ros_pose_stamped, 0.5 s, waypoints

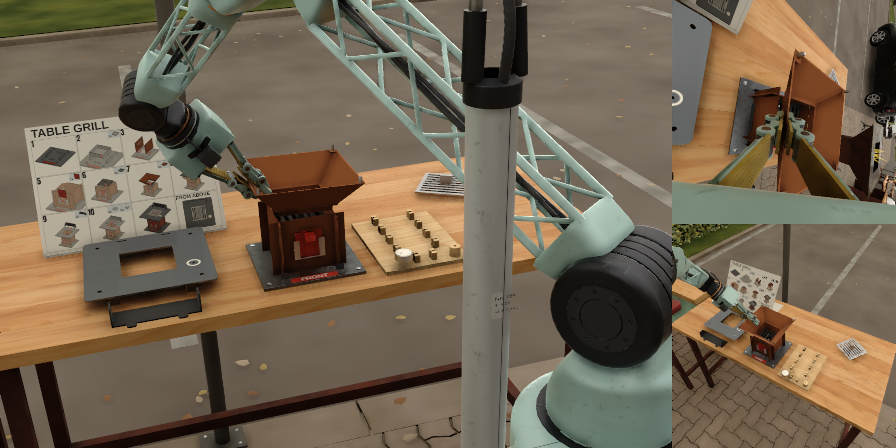R 872 305 172, 29 -62 -73, -1 -77 64, 4. Camera -765 568 852, 88 -23 -42, -27 -96 -5
pose: {position: {x: 0.8719, y: 0.3045, z: 0.1716}, orientation: {x: 0.929, y: 0.048, z: 0.141, w: 0.338}}
gripper: {position: 0.0041}

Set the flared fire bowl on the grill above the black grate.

pose: {position: {x: 0.8710, y: 0.3054, z: 0.1525}, orientation: {x: 0.916, y: 0.051, z: 0.144, w: 0.371}}
gripper: {position: 0.0001}
